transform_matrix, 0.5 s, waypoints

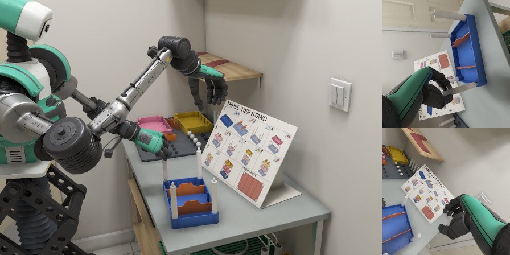R 553 -176 398, 12 11 -99, 75 64 16, 29, tips 15 25 124, 21 69 125, 4 69 125, -12 70 122, -28 72 109. L 430 46 147, 46 56 -69, -73 68 6, 11, tips 15 -31 125, 24 -56 125, 6 -58 126, -10 -42 58, -22 -41 53. Base. Camera 380 -1168 694, 12 93 -34, 99 -14 -4
right matrix: -0.650 0.751 0.120 0.553 0.760 0.641 0.105 -0.176 0.002 0.160 -0.987 0.398; gripper: 0.029; thumb: 0.015 0.025 0.124; index: 0.021 0.069 0.125; middle: 0.004 0.069 0.125; ring: -0.012 0.070 0.122; little: -0.028 0.072 0.109
left matrix: -0.501 -0.731 0.463 0.430 -0.472 0.680 0.561 0.046 -0.725 0.063 -0.686 0.147; gripper: 0.011; thumb: 0.015 -0.031 0.125; index: 0.024 -0.056 0.125; middle: 0.006 -0.058 0.126; ring: -0.010 -0.042 0.058; little: -0.022 -0.041 0.053
base: 0.000 0.000 0.000

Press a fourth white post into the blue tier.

right gripper: 0.030; index: 0.021 0.069 0.126; little: -0.027 0.072 0.109
left matrix: -0.501 -0.731 0.463 0.430 -0.472 0.680 0.562 0.046 -0.725 0.063 -0.686 0.143; gripper: 0.000; thumb: 0.013 -0.040 0.122; index: 0.023 -0.055 0.124; middle: 0.006 -0.052 0.123; little: -0.022 -0.042 0.053
